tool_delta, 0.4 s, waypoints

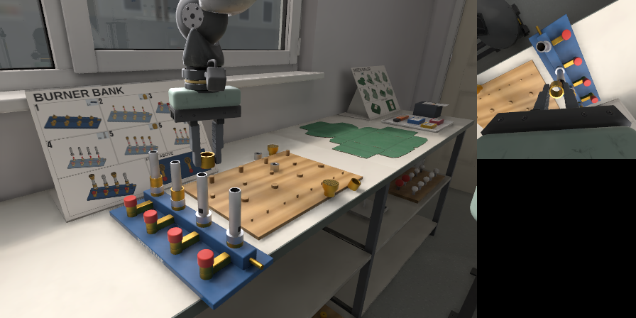R -55 181 478, 0 100 1, -93 0 -38, 26. Base. Camera 358, 0 36 93, 100 -1 0

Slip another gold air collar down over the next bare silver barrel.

R501511507499500500474 B500500500
